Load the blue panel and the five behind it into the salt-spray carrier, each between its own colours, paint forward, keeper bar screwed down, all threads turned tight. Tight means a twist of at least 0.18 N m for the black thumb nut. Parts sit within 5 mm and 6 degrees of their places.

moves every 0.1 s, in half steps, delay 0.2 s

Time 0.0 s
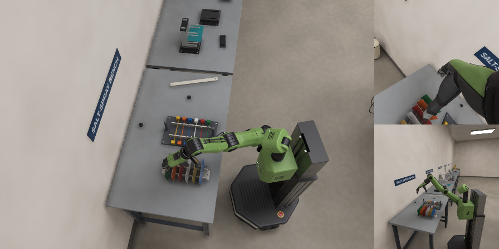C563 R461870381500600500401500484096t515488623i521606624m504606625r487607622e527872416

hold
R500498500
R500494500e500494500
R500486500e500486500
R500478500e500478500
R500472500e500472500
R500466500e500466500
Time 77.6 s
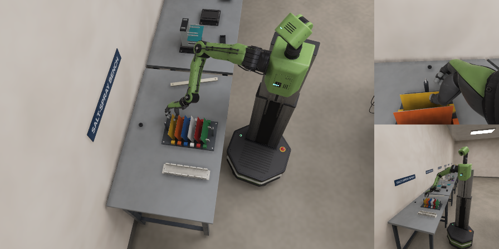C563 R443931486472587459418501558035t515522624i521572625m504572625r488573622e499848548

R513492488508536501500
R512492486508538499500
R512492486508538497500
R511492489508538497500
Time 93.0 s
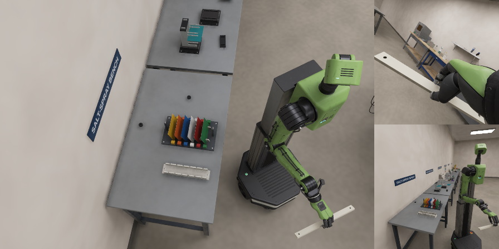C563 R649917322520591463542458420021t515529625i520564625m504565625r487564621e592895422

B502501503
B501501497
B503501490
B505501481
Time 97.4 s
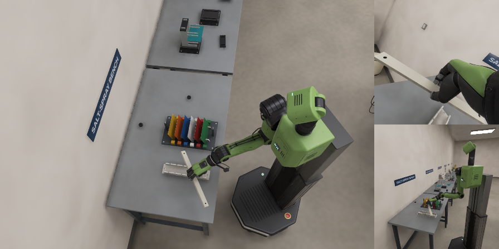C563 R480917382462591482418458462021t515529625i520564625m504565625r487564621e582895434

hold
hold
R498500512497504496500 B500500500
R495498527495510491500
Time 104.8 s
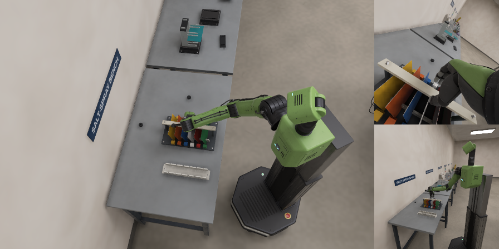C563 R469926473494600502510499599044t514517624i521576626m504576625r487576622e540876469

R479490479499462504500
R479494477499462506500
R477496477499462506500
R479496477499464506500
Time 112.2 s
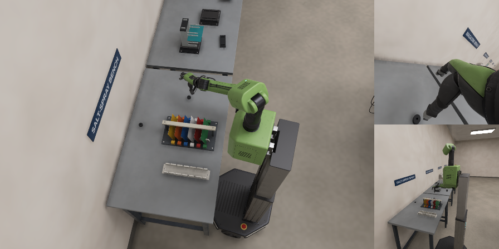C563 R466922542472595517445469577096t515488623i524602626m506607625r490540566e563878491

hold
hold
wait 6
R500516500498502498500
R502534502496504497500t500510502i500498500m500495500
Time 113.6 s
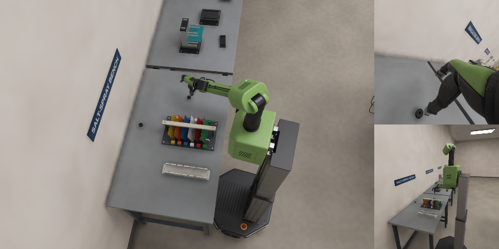C563 R467934542478597513447477581080t515499625i523592627m506596625r490540566e558881487

R501580506485512476500t500513500i500490500m500488500
R501566504485510478500t500511500i500489500m500488500
R502544502489508481500t500504500i500490500m500495500
R504526501492504489500t500502500i500496500m500495500
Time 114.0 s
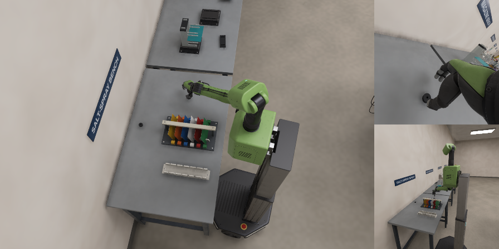C563 R467951543494600503452494587053t515513625i524582626m506581625r490540566e544883484

R504510501497502494500t500499500i500500499m500499500
Rt500506499i500498499m500496499r500500499
R500498500t500502500i500498500m500499500r500501500
Rt500505500i500497500m500497500r500500499
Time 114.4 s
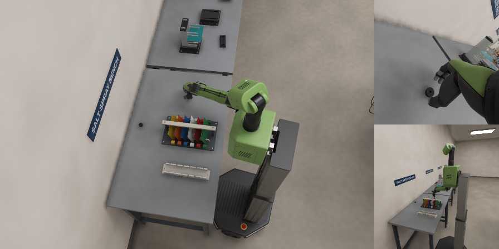C563 R468954543500600500453500588047t515516624i524578625m506577625r490540566e539882484

R500502500t500502500r500500501
R500510502500498500500i500499500m500499500r500499500
R500520502500496500500t500506499i500497500m500497500r500500498
R500528502500496500500t500501500i500500501m500499500r500501500
R500530500500496500500t500505500i500498500m500497500r500500499
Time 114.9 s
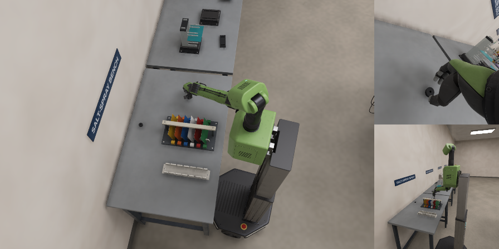C563 R468956543500600500453500588040t515520624i523575625m506574625r490540566e538882484

R500528500500496500500t500497500i501500500m500501500r500500501
R500522500500496500500t500502501i500495500m500497501
R500512500t500503500i500495500m500496500r500500501
R502506500500498500500i500495500m500495500
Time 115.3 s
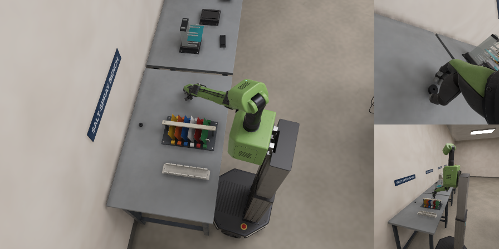C563 R468962543500600500450500587036t515522624i524573625m506572625r490540565e534881484

R500502502t500505500i500494500m500495500
Ri500495500m500495500
Rt500503500i500495500m500495500
Rt500499500i500499500m500495500
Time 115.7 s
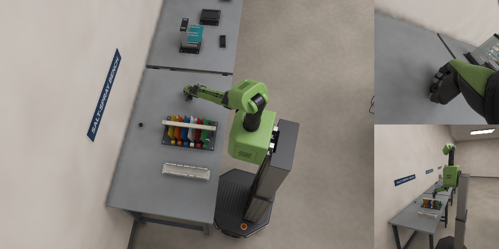C563 R468963544500600500449500586025t515527624i524567626m506566625r490540566e533881484

Rm500495500
Rt500504499i499497499m500499499
Rt500510498i499495499m500499499r500500498
R500498500r500500497
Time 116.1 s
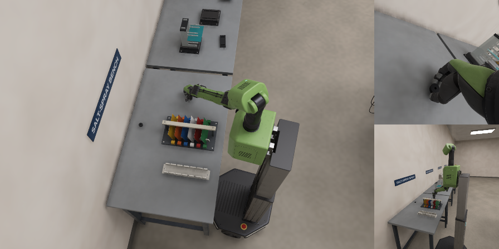C563 R468963544500600500449500586023t515525625i524565626m506562626r490540566e533881484

R500490500500502500500t501507499i500497499
R500482500t501507499i500496499m500497499r500500497
R500472498500504500500t502508498i499495498m500496498r500500497
R502466498500506500500
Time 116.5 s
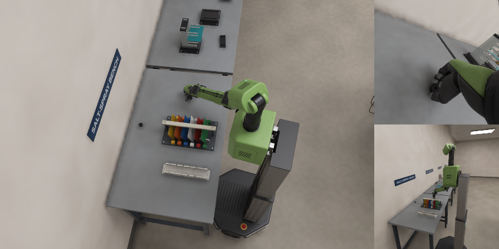C563 R468962544500600500450500586021t515528624i524564626m506563625r490540563e535881484

R500466500500506500500r500500497
R500474500500504500500t501509498
R498486498r500501497
hold
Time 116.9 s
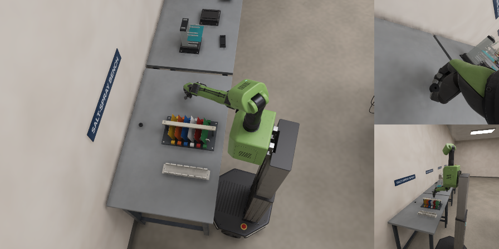C563 R468956544500600500453500588020t515528624i523564625m506562625r490540560e539882484

Ri500494499r500501498
R500500500r500501499
R502498498
R505494489499498496500t501510498r500501499
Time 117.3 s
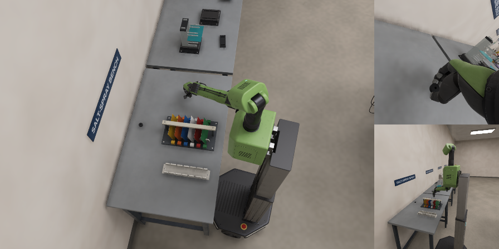C563 R468955544500600500453500588020t515528624i524564625m506562625r490541557e539882484

R511488476499496492500
R521480457500490488500
R528472440500486484500t501510497i498494498
R537466427499482480500t501511497m500496499
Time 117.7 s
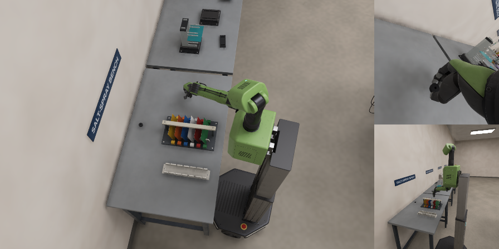C563 R470953540504600500452502587020t515528624i525564626m506562625r490543556e543883483

R539462416499478480500i498493498
R543462412499478480500t502511497i499493498
R543460410498478482500
R543460410498478486500
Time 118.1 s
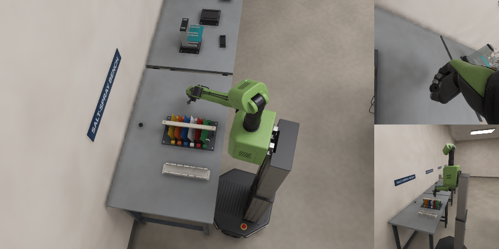C563 R478945525517599502440508580020t515529624i523564625m506562625r490543556e556886479

R545460409497478490500
R546460407497480496500
R546460407496480501500
R546460407497480506500
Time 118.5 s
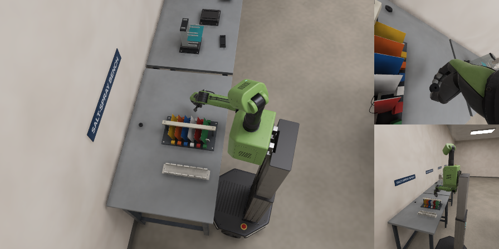C563 R488936508524597504430514570020t515529624i524564625m506562625r490543556e568887473

R546462407495480511500
R546464407494482517500
R546466407492482519500
R545474409491480521500
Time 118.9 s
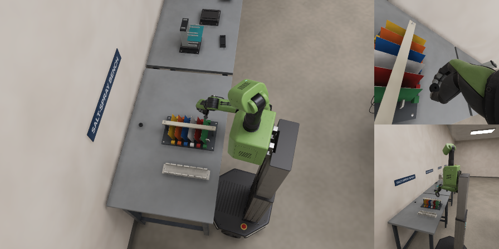C563 R498928489518598505420511559020t515529624i524564625m506562625r490543556e585885466

R541484416491482521500
R532500435492486515500
R521516459495490509500
R508528481497494504500
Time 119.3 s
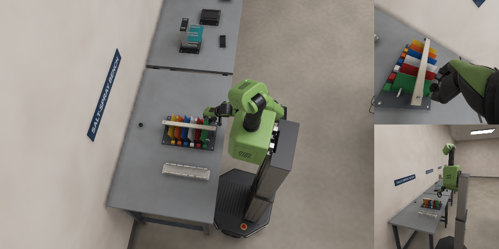C563 R506923472502600501412502547020t515529624i524564625m506562625r490543556e602878457

R503530492
R500518498
hold
hold
